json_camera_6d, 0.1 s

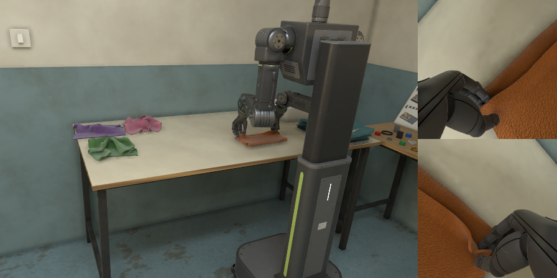R 367 -47 1927, 9 99 6, -44 -1 90, 10, tips 13 28 105, 17 49 107, 3 52 106, -11 52 103, -25 52 93. L 179 -21 1833, 9 99 6, 44 1 -90, 10, tips 14 -32 104, 18 -55 105, 3 -55 105, -10 -54 103, -24 -56 92. Base. Camera 658, 6 -93 -36
{"right": {"position": [0.367, -0.047, 1.927], "rotation": [-0.895, 0.111, -0.431, -0.435, -0.013, 0.900], "gripper": 0.010, "thumb": [0.013, 0.028, 0.105], "index": [0.017, 0.049, 0.107], "middle": [0.003, 0.052, 0.106], "ring": [-0.011, 0.052, 0.103], "little": [-0.025, 0.052, 0.093]}, "left": {"position": [0.179, -0.021, 1.833], "rotation": [0.895, -0.108, 0.433, 0.436, 0.010, -0.900], "gripper": 0.010, "thumb": [0.014, -0.032, 0.104], "index": [0.018, -0.055, 0.105], "middle": [0.003, -0.055, 0.105], "ring": [-0.010, -0.054, 0.103], "little": [-0.024, -0.056, 0.092]}, "base": [0.000, 0.000, 0.000]}

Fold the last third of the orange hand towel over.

{"right": {"position": [0.365, -0.048, 1.928], "rotation": [-0.895, 0.110, -0.432, -0.437, -0.030, 0.899], "gripper": 0.035, "thumb": [0.013, 0.016, 0.104], "index": [0.017, 0.063, 0.105], "middle": [0.003, 0.062, 0.105], "ring": [-0.010, 0.060, 0.102], "little": [-0.024, 0.061, 0.092]}, "left": {"position": [0.179, -0.022, 1.834], "rotation": [0.895, -0.106, 0.432, 0.437, 0.028, -0.899], "gripper": 0.034, "thumb": [0.012, -0.016, 0.104], "index": [0.018, -0.062, 0.106], "middle": [0.003, -0.062, 0.105], "ring": [-0.010, -0.061, 0.102], "little": [-0.023, -0.064, 0.092]}, "base": [0.000, 0.000, 0.000]}
